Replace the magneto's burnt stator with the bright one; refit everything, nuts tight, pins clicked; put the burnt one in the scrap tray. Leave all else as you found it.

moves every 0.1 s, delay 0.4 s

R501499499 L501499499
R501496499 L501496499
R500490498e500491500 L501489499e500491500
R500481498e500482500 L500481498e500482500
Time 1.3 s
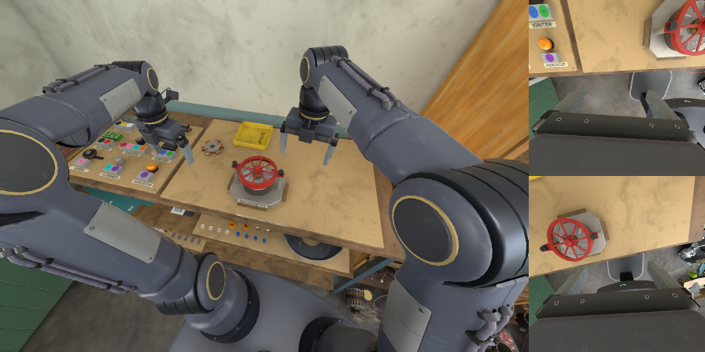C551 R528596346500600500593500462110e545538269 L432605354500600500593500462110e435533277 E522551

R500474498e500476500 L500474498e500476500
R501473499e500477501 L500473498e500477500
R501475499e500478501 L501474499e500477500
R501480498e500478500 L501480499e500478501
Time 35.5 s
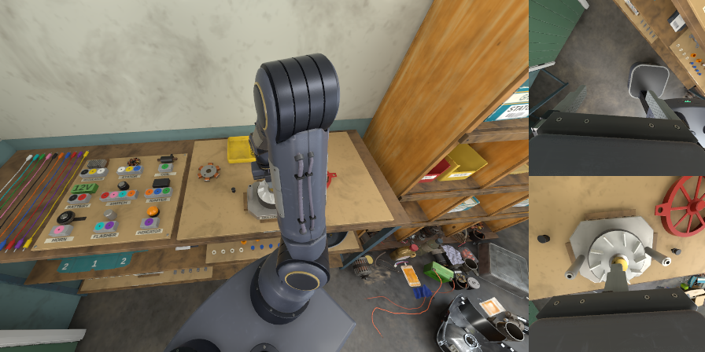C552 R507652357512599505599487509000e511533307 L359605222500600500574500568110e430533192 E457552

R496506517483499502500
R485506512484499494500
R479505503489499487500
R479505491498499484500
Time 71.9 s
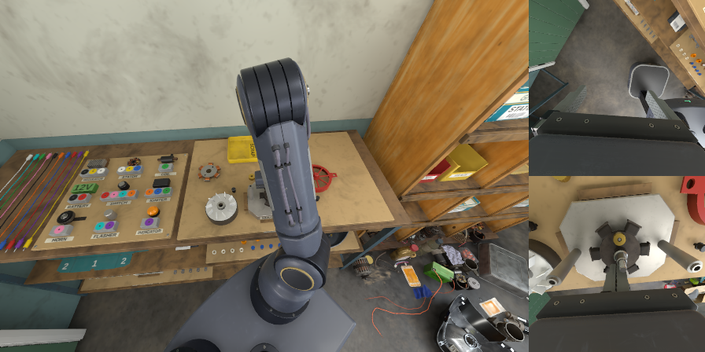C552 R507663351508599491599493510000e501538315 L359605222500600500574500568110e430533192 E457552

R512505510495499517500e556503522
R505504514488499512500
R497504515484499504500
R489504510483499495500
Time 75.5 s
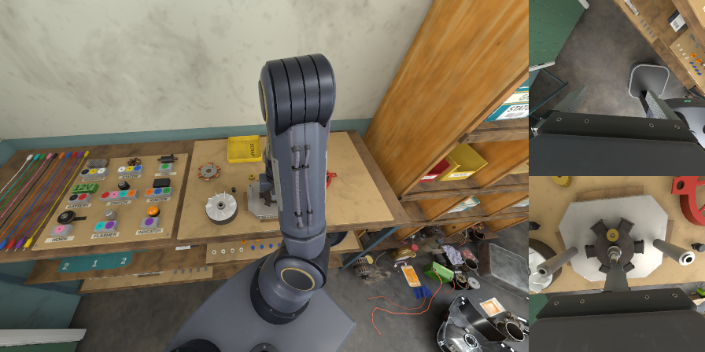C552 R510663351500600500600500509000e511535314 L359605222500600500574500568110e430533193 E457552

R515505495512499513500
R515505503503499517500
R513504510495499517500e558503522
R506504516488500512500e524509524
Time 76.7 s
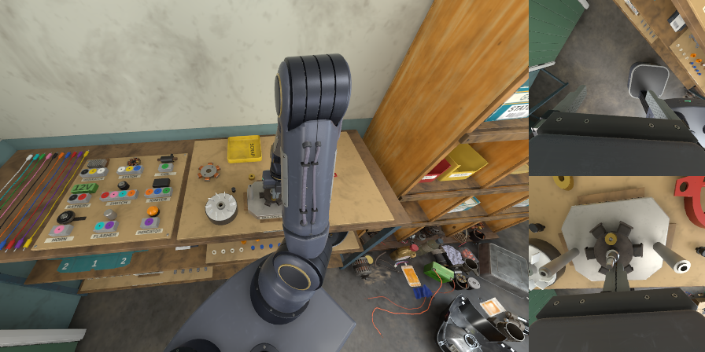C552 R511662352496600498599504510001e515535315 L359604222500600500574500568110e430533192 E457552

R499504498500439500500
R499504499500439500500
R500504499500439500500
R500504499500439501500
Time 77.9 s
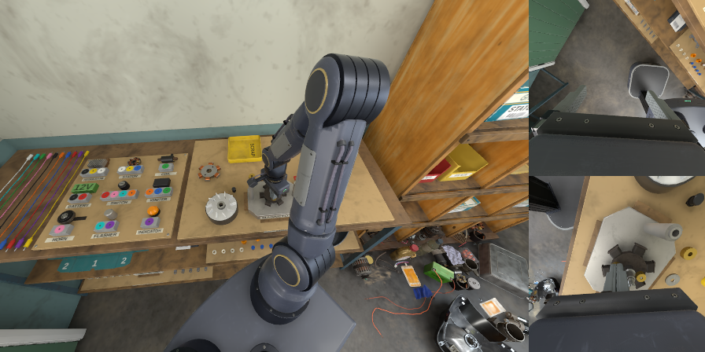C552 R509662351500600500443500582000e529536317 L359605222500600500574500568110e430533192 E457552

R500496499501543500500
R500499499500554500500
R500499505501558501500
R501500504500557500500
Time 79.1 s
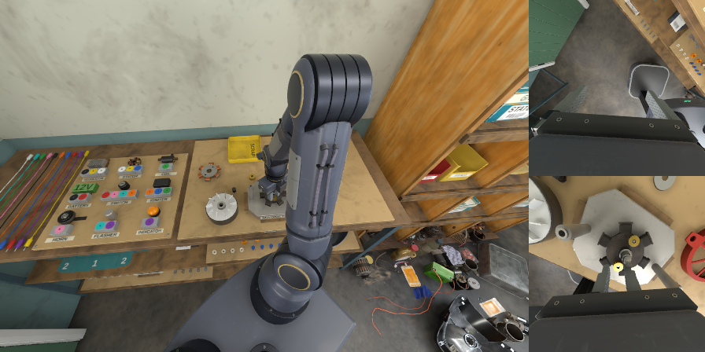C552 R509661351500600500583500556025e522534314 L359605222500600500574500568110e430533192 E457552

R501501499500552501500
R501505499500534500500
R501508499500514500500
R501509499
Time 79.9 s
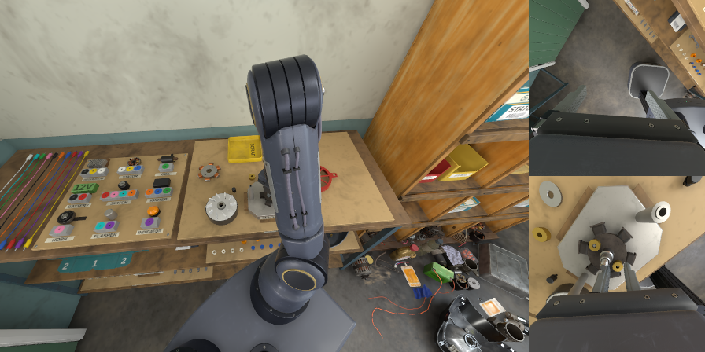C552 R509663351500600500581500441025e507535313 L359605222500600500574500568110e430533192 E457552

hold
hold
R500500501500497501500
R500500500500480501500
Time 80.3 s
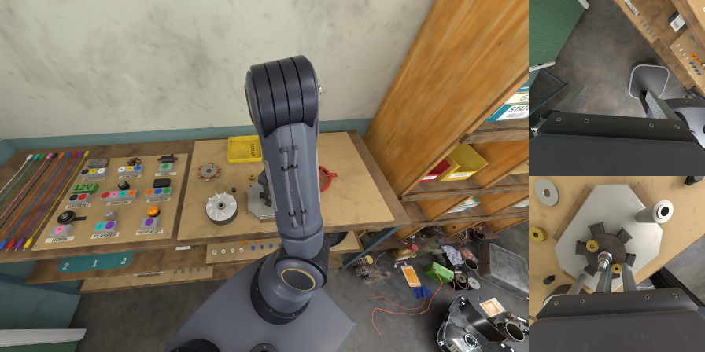C552 R509664350500600500581500442017e506536314 L359605222500600500574500568110e430533192 E457552

R500499500501462500500
R501499500501451500500
R501498501500449501500
R500498501500448501500
R500498501501449501500
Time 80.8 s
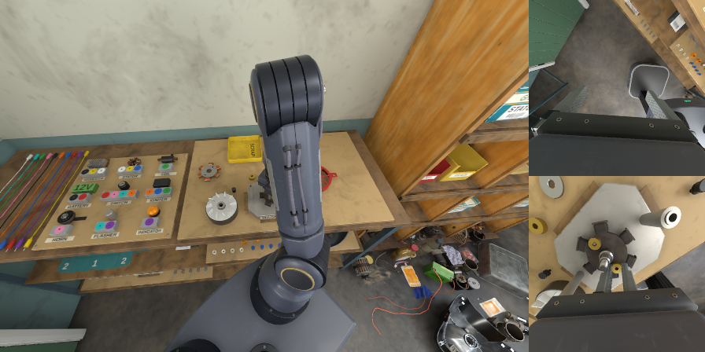C552 R509664350500600500590500457017e508536315 L359605222500600500574500568110e430533192 E457552

R500498501501448500500e515500500
R500497501501452500500
R500498501500469500500
R499498501500487501500
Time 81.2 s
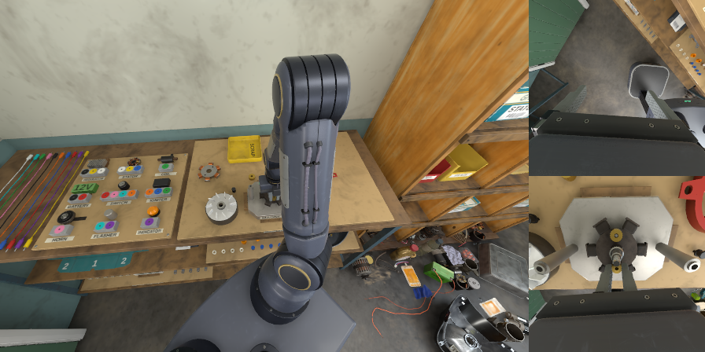C552 R510664350500600500594500535017e518535316 L359605222500600500574500568110e430533192 E457552

R499499501
hold
R499497501
R501487500
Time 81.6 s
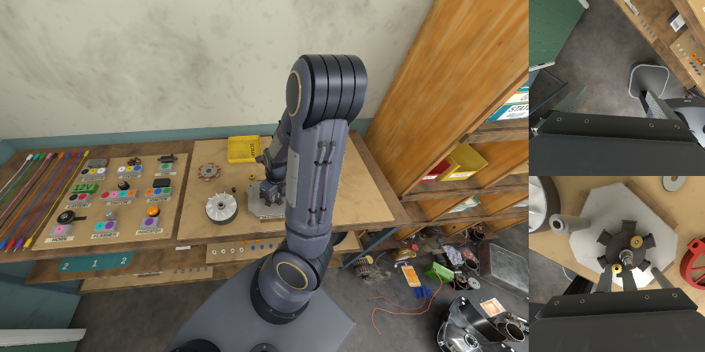C552 R510663350501600499570500572017e521535316 L359604222500600500574500568110e430533192 E457552

R505478499501501501500
R521481494501506500500
R538490490500512500500
R548502487499517500500
R551511487499521500500
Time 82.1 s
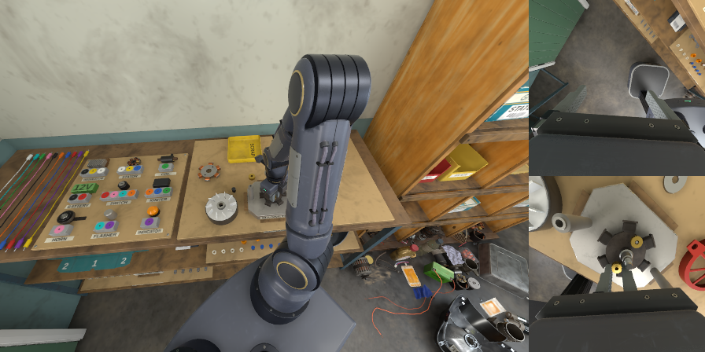C552 R510662350500600500569500572017e523535314 L359604222500600500574500568110e430533192 E457552

R550516487500524499500
R548518487500524499500
R541523489500523500500
R535528491500523500500
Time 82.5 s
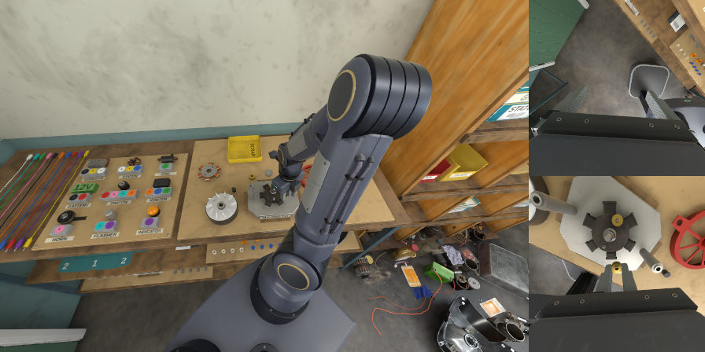C552 R525658347499600500581501559017e537533306 L359604222500600500574500568110e430533192 E457552

R523531495500520499500
R513530497500516499500
R506524498500509500500
R502517499
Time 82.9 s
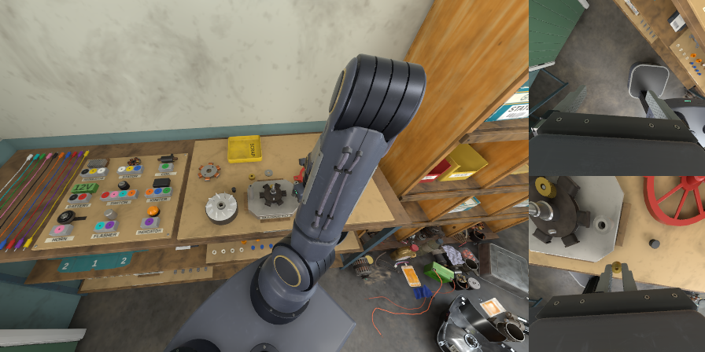C552 R541665342499600500595501532017e535534312 L359604222500600500574500568110e430533192 E457552

R500508499501501500500
R500502500
R500501500500500500500
hold
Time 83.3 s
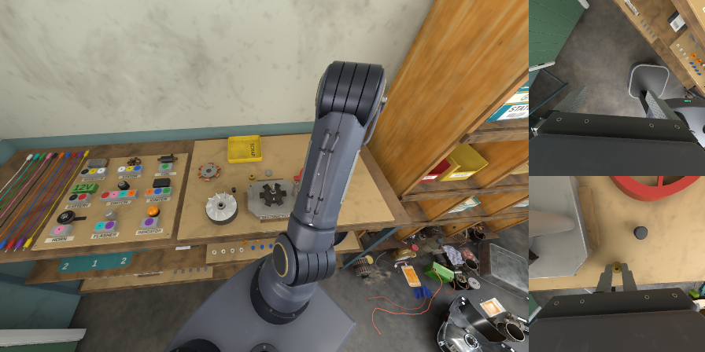C552 R548677341500600500600500510017e536542326 L359604222500600500574500568110e430533192 E457552

R500501500500500500515
hold
hold
hold
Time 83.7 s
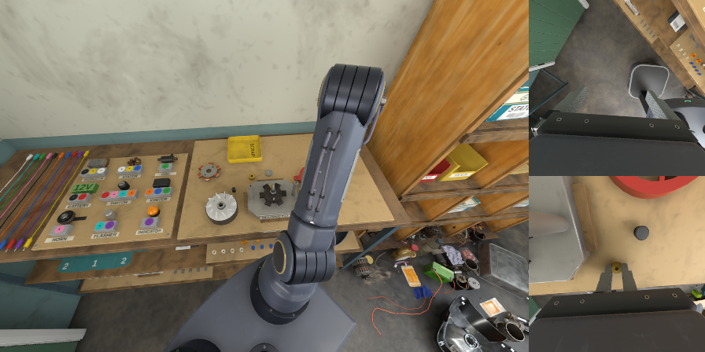C552 R548679341500600500600500509017e537544329 L359605222500600500574500568110e430533192 E457552

R500497499
R500487499
R500475499
R499463500500501500500
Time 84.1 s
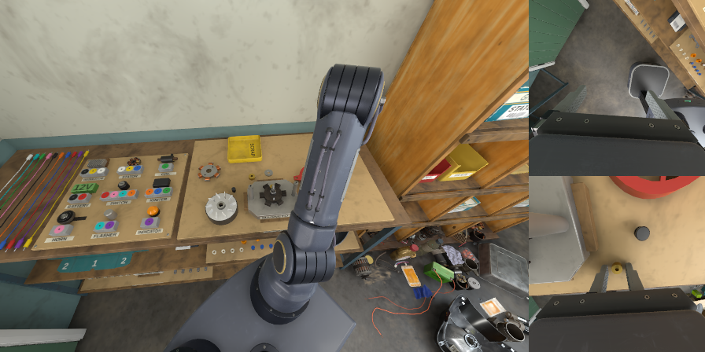C552 R548679341500600500600500509032e537544329 L359604222500600500574500568110e430533192 E457552

R498457500500503501500e512475442
R493456503500505501493e535482434
R486456508500507500500e546492438
R476463516500509499500e533500463
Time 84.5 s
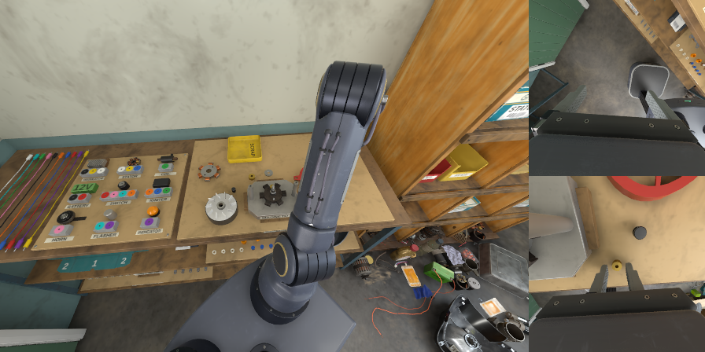C552 R548672341500600500600500509032e534538319 L359604222500600500574500568110e430533192 E457552

R465472523500509499500e511502490
R457482526499509499500
R453486528499509500500
R452488528500509501500
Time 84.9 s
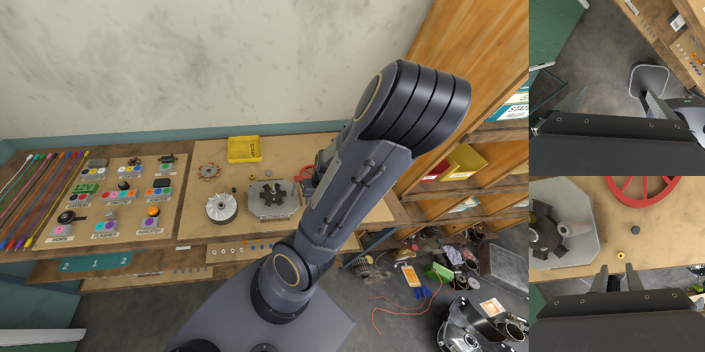C552 R544657343499600500600501503026e545533300 L359605222500600500574500568110e430533192 E457552

R453490528501509501500
R457499526501509501500
R466515520500509501500
R478527513500508500500
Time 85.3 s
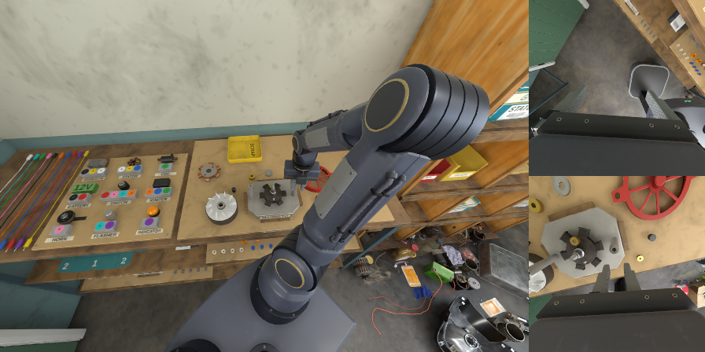C552 R528648353501600500599499490025e544533301 L359605222500600500574500568110e430533192 E457552

R489530506500507500500
R498523501500505501500
R502512499
hold
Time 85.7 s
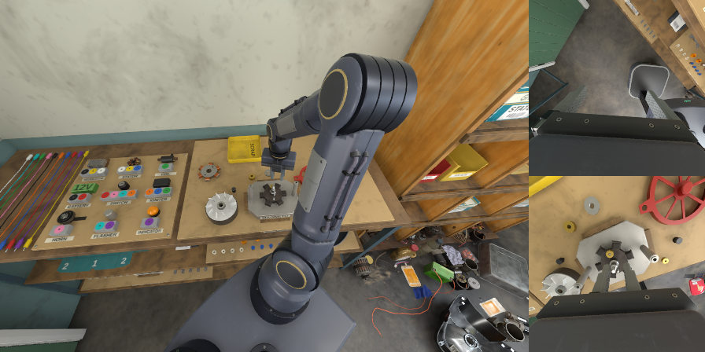C552 R511648363500600500597500477025e531534311 L359605222500600500574500568110e430533192 E457552

hold
hold
hold
R501510500
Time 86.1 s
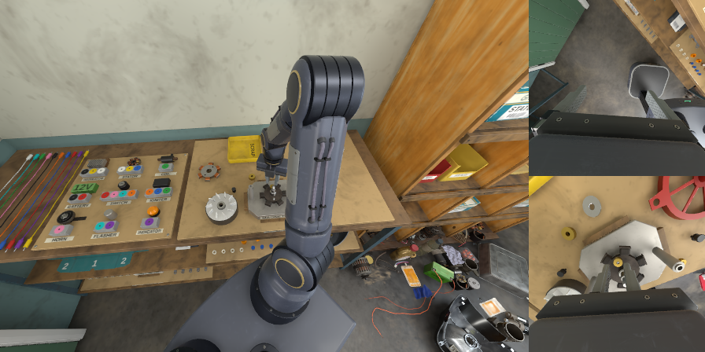C552 R508657365500600499595500470025e522537319 L359605222500600500574500568110e430533192 E457552

R502519500
R502521500500499500500
R502515500
R501508499
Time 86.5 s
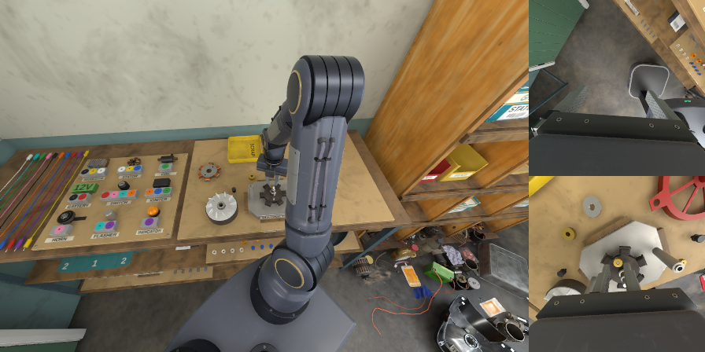C552 R508659365500600500595500470025e521537320 L359605222500600500574500568110e430533192 E457552

hold
R501500499
R501500499500500500475
hold
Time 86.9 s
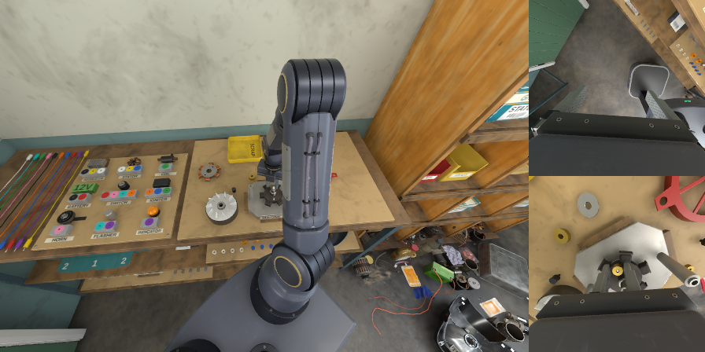C552 R509665365500600500596500471025e519540325 L359605222500600500574500568110e430533192 E457552

hold
hold
hold
hold
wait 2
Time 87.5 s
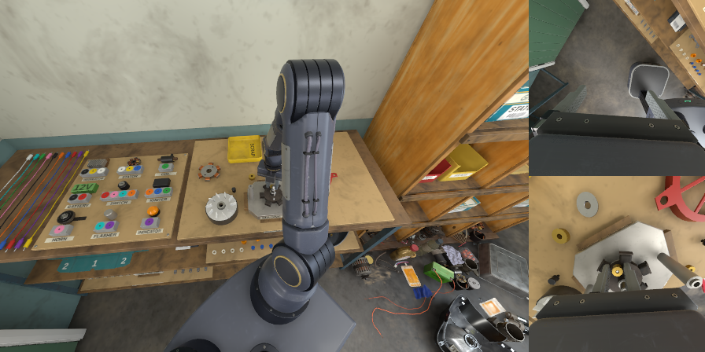C552 R509666365500600500596500471022e518540325 L359605222500600500574500568110e430533192 E457552

R499499500501480500500
R499499500501459500500
R499499500500449500500
R499499500500447500500
R499499500500447500500
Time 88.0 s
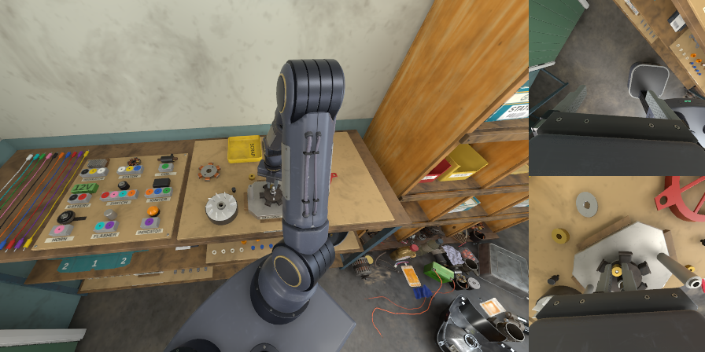C552 R509666365500600500598500480017e519540325 L359605222500600500574500568110e430533192 E457552

R499499499500451501500
R499499500501468501500
R499499500501487500500
hold
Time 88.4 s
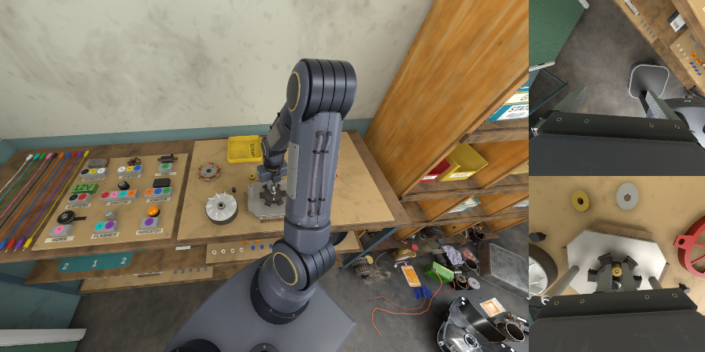C552 R508666365500600500586500550017e524541326 L359605222500600500574500568110e430533192 E457552

hold
R500499500500500501510
R500499500500500501508
hold
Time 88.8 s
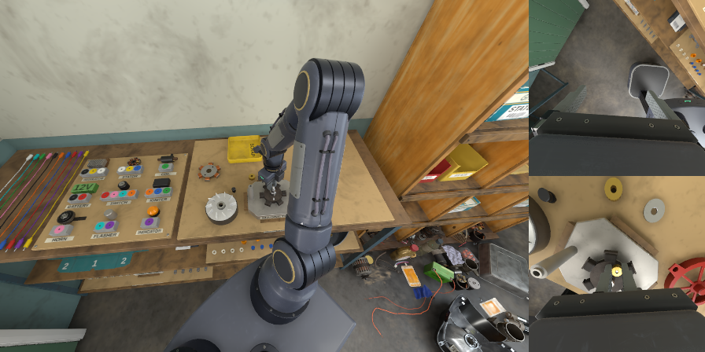C552 R508666365500600500569500573017e526541327 L359605222500600500574500568110e430533192 E457552

hold
hold
hold
R501498499
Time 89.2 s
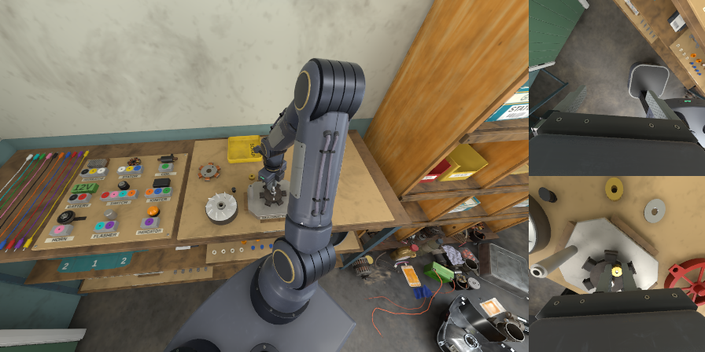C552 R508666365500600500568500573017e526541327 L359605222500600500574500568110e430533192 E457552

R501492499
R501487499500504500500
R502489498500520500500
R502496498500537500475
R501499498500548500500
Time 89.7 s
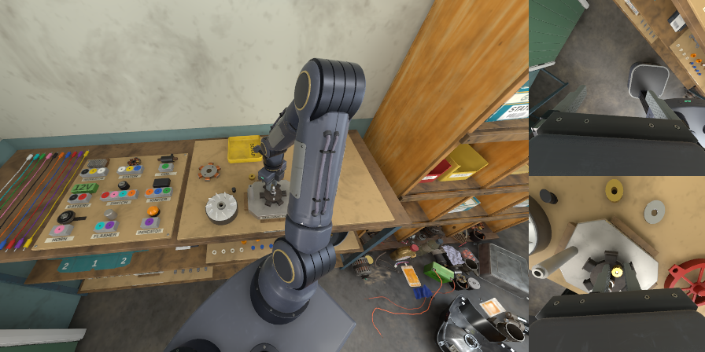C552 R508665365500600500568500573025e527541326 L359605222500600500574500568110e430533192 E457552

R501500499500548500500
R501499499500531500500
hold
R501500499500502500500
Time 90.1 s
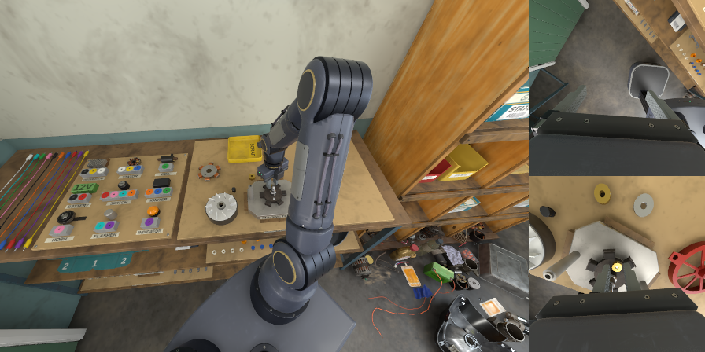C552 R508662365500600500585500553025e527539323 L359605222500600500574500568110e430533192 E457552

hold
R501503499
R501506499
R500507499
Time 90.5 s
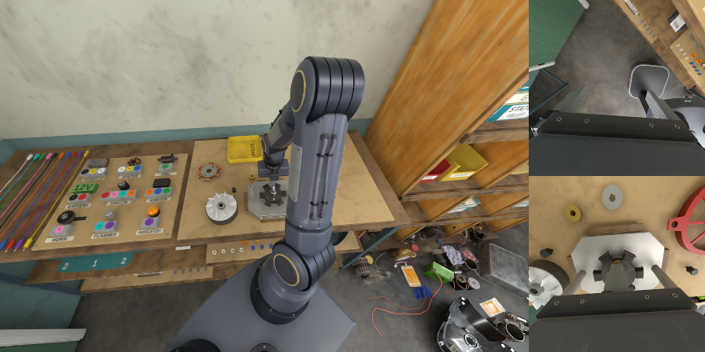C552 R508662365500600500600500510000e524539323 L359605222500600500574500568110e430533192 E457552

R500506500
hold
hold
hold
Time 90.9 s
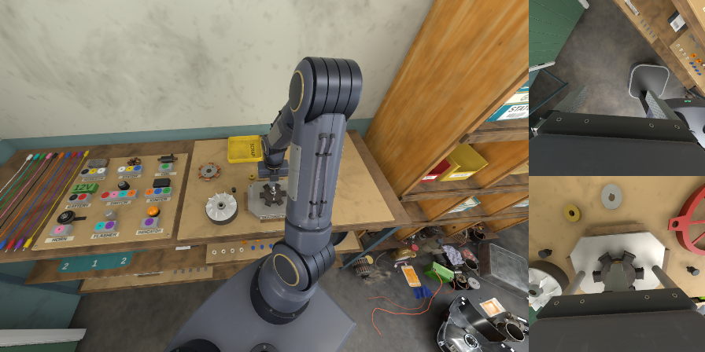C552 R508663365500600500600500510000e523539324 L359605222500600500574500568110e430533192 E457552

R494506502496500494500e477506509
R490506503493500488500
R492506499501499489500
R496506495513499497500
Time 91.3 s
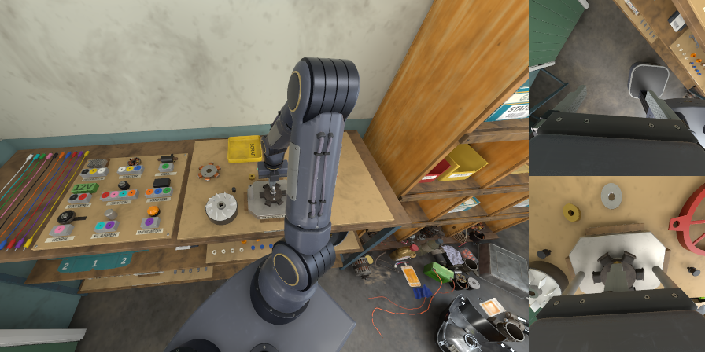C552 R508663365500600500600500510000e523540325 L359605222500600500574500568110e430533192 E457552

R504505494516499507500
R509505495512499514500
R512506500503499516500
R512506505496499516500
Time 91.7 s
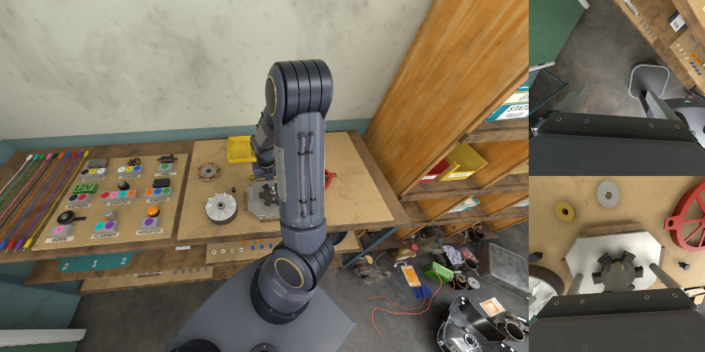C552 R507663365514599499599487510000e514541326 L359605222500600500574500568110e430533192 E457552

R507506511489499512500
R499506514484499506500
R490506511483499498500
R485505506486499490500
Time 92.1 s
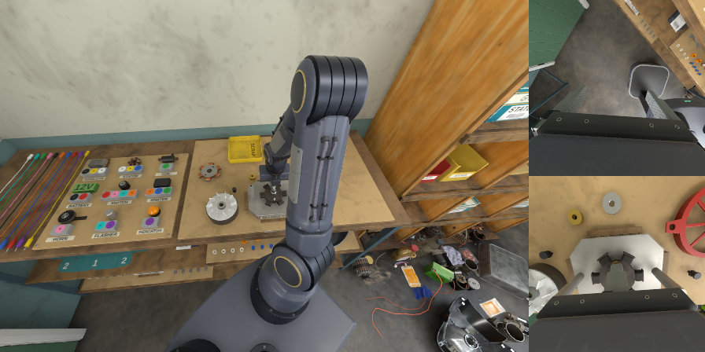C552 R510663365496599512599503510000e524537321 L359605222500600500574500568110e431533193 E457552

R486505497495499484500
R489505490503499482500
R496504485511499486500
R503504483516500493500
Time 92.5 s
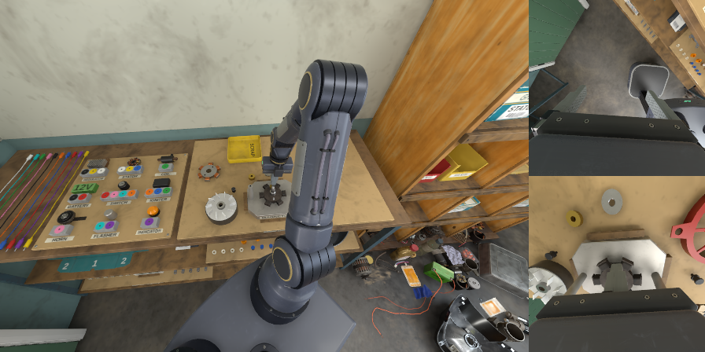C552 R509663369491599490599510509000e528542328 L359605222500600500574500568110e430533192 E457552

R510504485517500503500
R515504492514499512500
R516505500505499516500e534498496
R514505507497499517500e535505507
